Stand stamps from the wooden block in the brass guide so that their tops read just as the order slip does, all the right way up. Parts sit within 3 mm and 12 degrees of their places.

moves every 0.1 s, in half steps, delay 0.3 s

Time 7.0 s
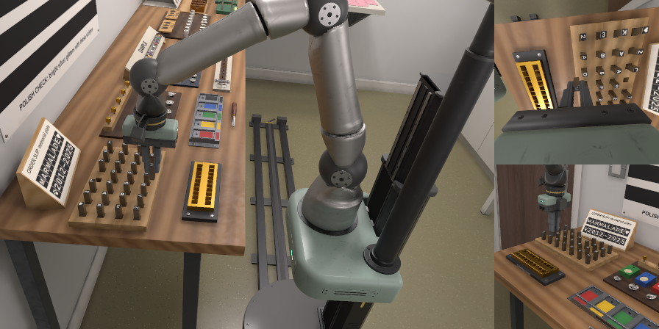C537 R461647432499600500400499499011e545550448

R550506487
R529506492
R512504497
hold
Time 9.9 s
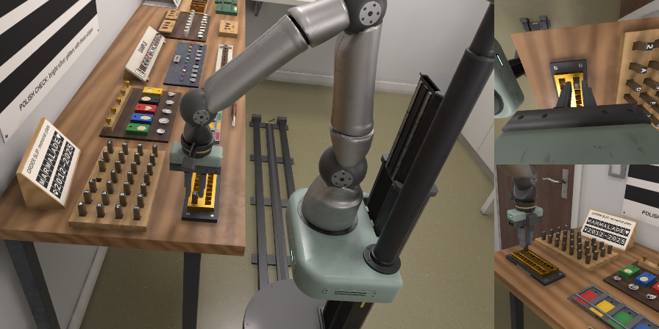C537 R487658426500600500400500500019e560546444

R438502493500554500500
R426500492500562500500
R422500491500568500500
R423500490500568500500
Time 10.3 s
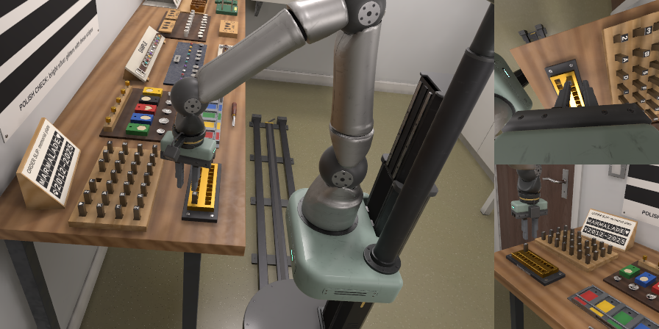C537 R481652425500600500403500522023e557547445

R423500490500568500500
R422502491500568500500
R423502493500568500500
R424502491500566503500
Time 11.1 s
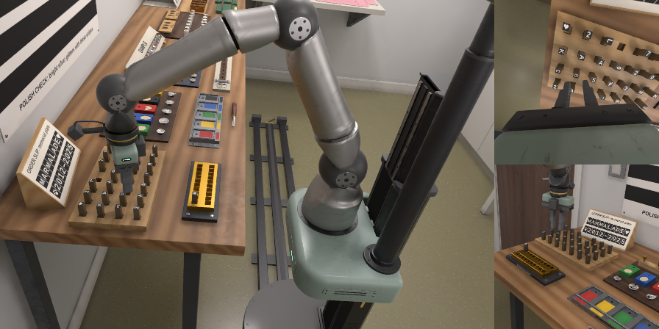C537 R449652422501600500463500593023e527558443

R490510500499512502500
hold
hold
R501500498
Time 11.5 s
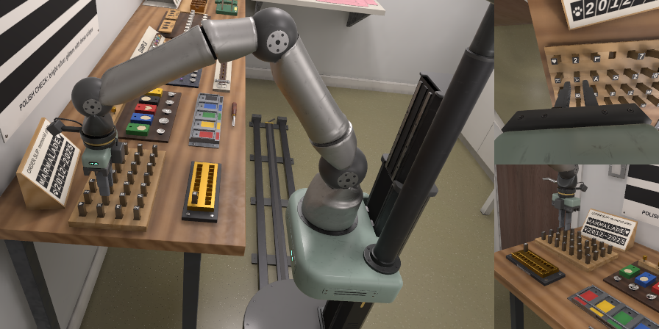C537 R437655420501600500497500600023e519564440

R501502498
R500518500
R499532502
R499530502
R500520500
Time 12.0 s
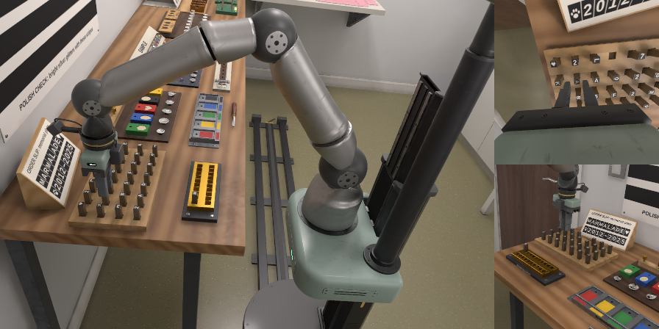C537 R437656420500600500498500600023e519564440

hold
R500502500
R500500500500500500477
hold
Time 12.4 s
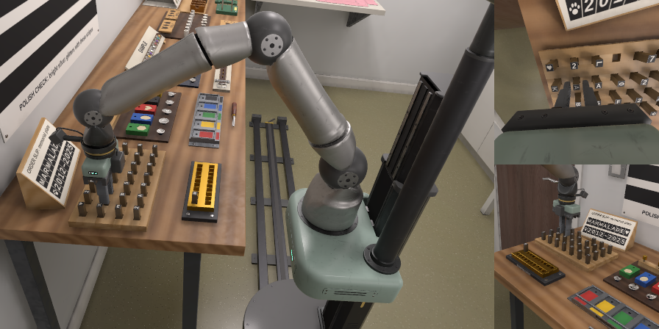C537 R437662421500600500498500600023e517565440

hold
hold
hold
hold
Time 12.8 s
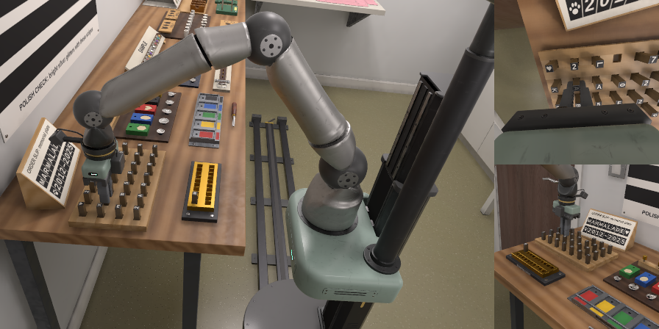C537 R437662421500600500498500600011e517566440

R500488500
R501472498500498500500
R503454500502490501500
R509444502500482500500
R524448505500470500500
R543458509500458500500
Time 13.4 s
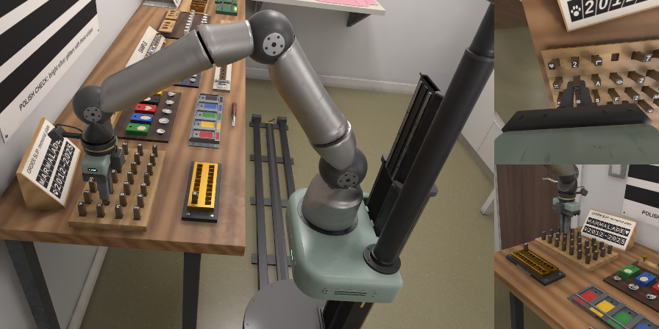C537 R437658420500600500497500600011e518565440

R560476513501446498500
R574492515501436498500
R578500516500434500500
R581500515500432500500
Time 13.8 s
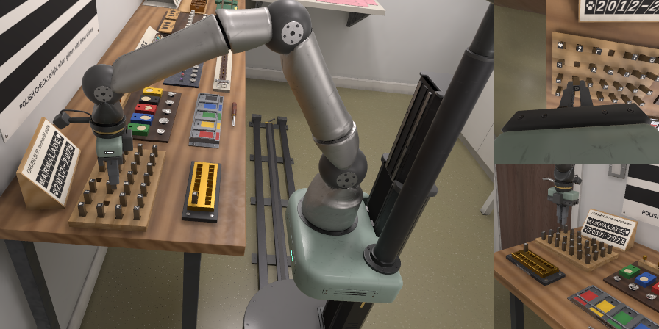C537 R444647422500600500470500595011e526559442

R579500514501432498500
R578498516501432498500
R578498516498432499500
R576500515498434499500
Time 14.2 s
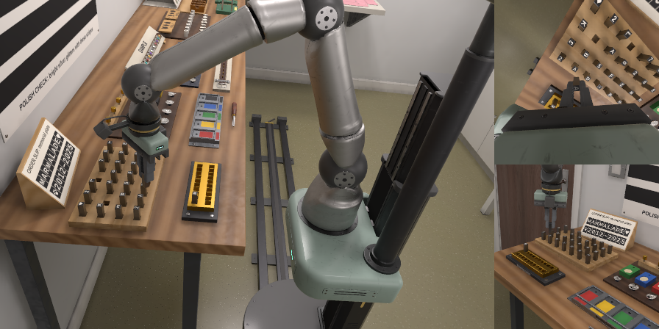C537 R462647425499600500426499568011e540552445

R570504513501442498500
R559504511501452498500
R541506508500464500500
R524506505500478500500
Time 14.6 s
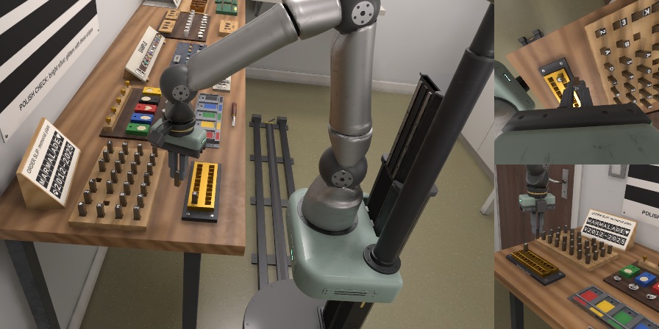C537 R479647429500600500403500523011e556547445

R510504503500490500500
hold
hold
hold
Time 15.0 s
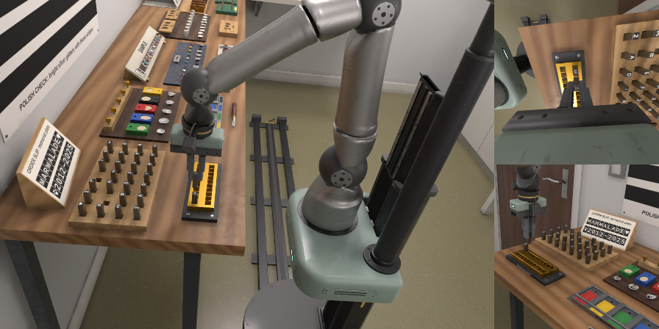C537 R487649430500600500400500500011e565546443

R500516500
R500534500
R500540500501498498500
R500536500
R500528500
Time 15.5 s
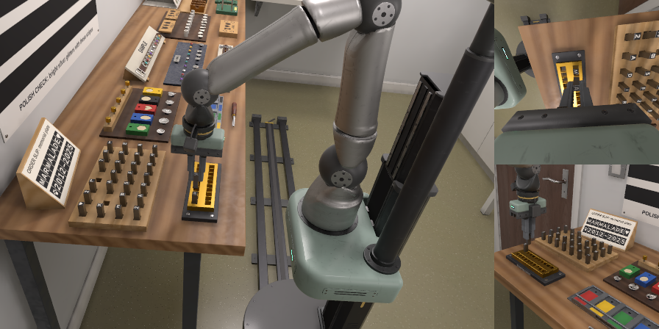C537 R487650430500600500400500499011e564546444

R500520500
R500516500
R500512500500500500510
R500506500499500502508
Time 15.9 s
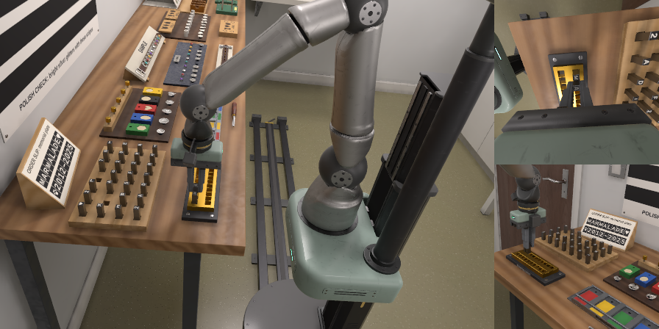C537 R487658430500600501400500498011e559547445

hold
hold
hold
hold
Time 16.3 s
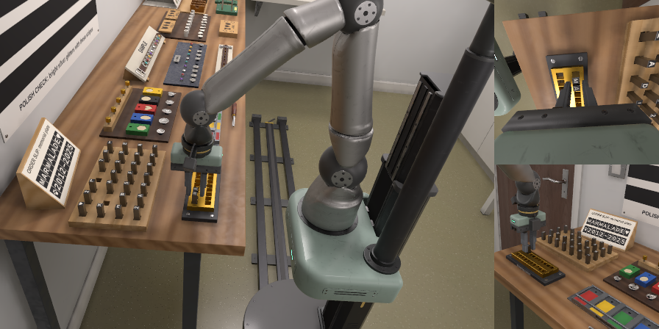C537 R487661430500600501400500498021e557547445

hold
hold
hold
R500480500
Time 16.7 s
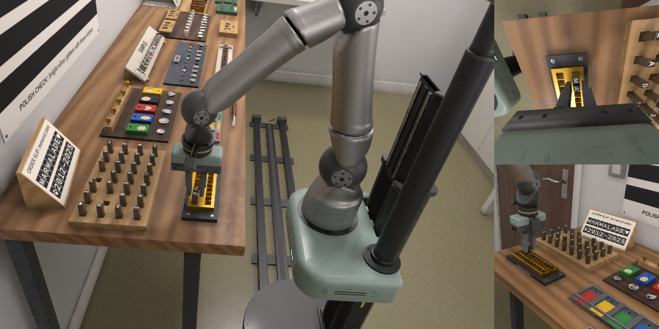C537 R487661430500600500400500498019e557547445

R500462500
R498462503
R488470509501502498504
R474482518
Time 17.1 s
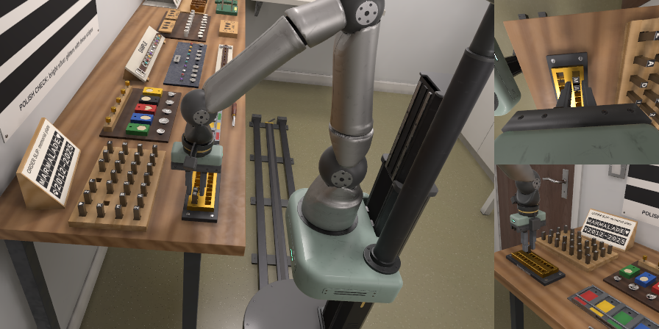C537 R487659430500600500400500498019e559547445

R457494528500500500500
R440500540
R429500549500498500500
R425502551
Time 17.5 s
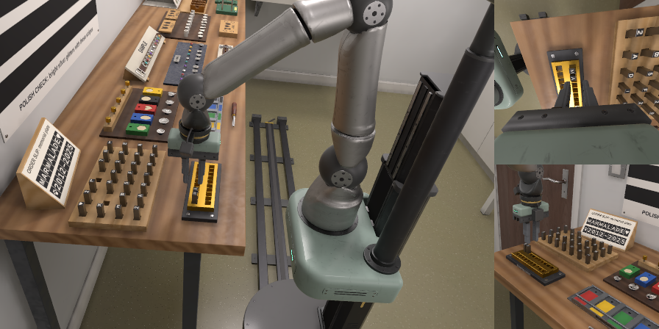C537 R484652432500600501400500499023e560546445

R426502549e439520535
R433506547e445522534
R445512541
R461514526
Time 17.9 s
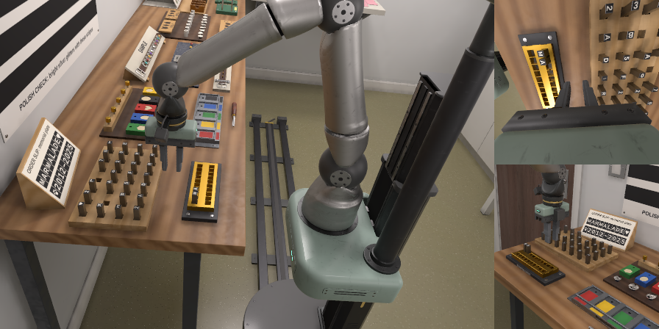C537 R469652442500600500400500498023e548549449

R478514516
R490510507
hold
hold
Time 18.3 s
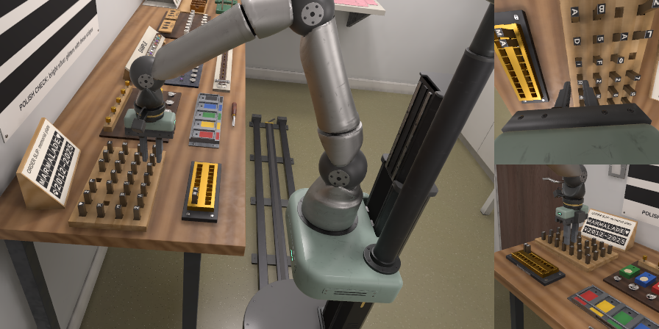C537 R458654451500600500400500498023e537554455

hold
R501518498
R501534498
R501530498
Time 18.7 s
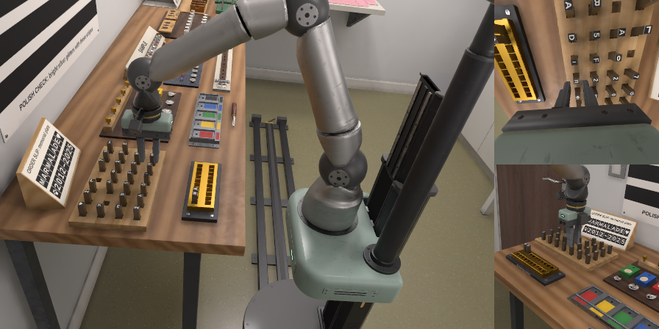C537 R455656452500600501400500498023e535555456

R500518500
hold
R500504500
R501500498500500500477
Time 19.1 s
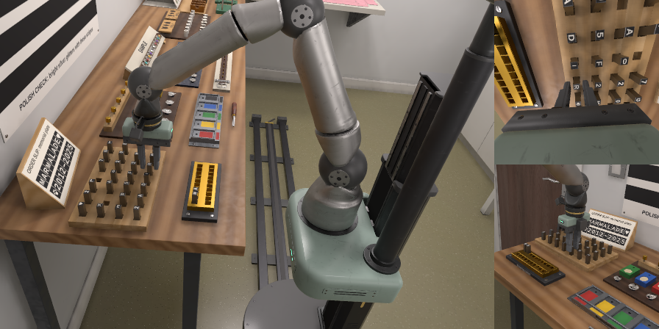C537 R456661452500600501400500498023e533556456

hold
hold
hold
hold
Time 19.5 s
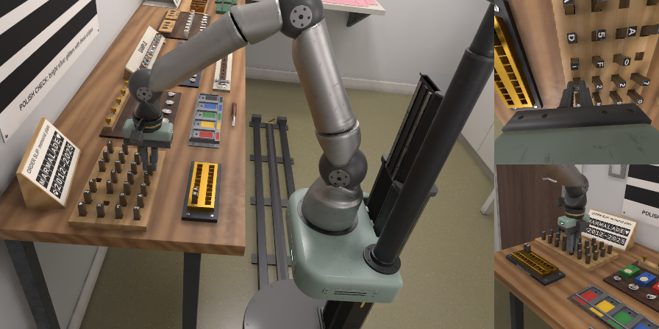C537 R456662452500600501400500498011e533556457

hold
R499488502
R500472500
R504456498
R508444496
R522446487
R540458477
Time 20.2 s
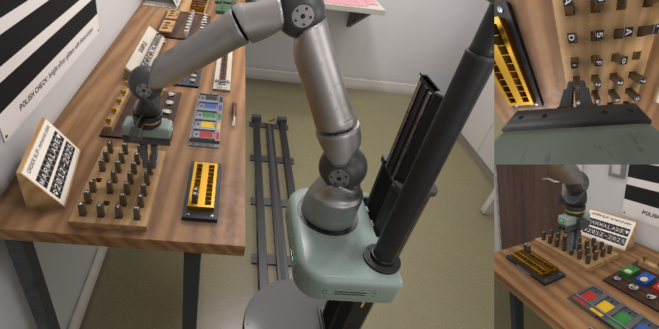C537 R456660452500600501400500498011e534555456

R559476467
R573492459498500499500
R577500457
R575502459
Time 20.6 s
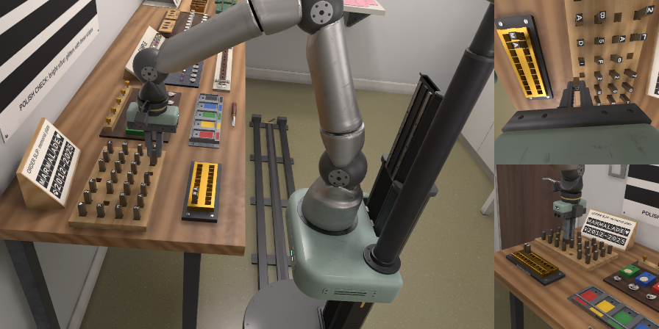C537 R461648449500600501400500498011e543551453

R567502463
R557504467500502500500
R540506477
R524506488
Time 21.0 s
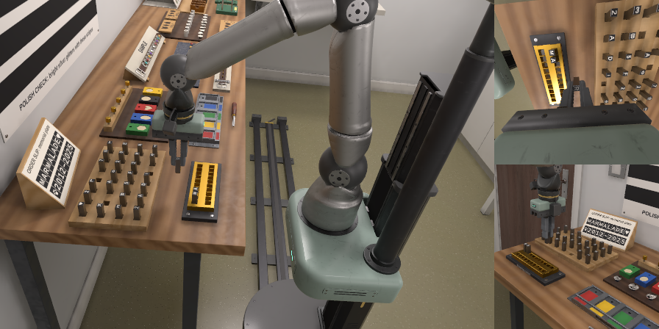C537 R477647440500600500400500498011e557547447

R509504494
hold
R500500500
hold
